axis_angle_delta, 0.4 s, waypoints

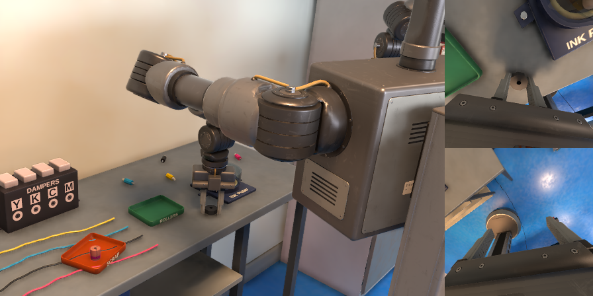R 426 -352 249, 0 0 -100, 0 -100 0, 110. L 500 133 15, 0 0 -100, -44 -90 0, 33. Base. Camera -562 768 700, 79 -49 -38, -50 -86 8

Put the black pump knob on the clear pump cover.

right position: 0.0 0.0 0.0
left position: -0.1 0.0 0.6; rotation: 0.04 0.02 1.00 0.5; gripper: 2.8
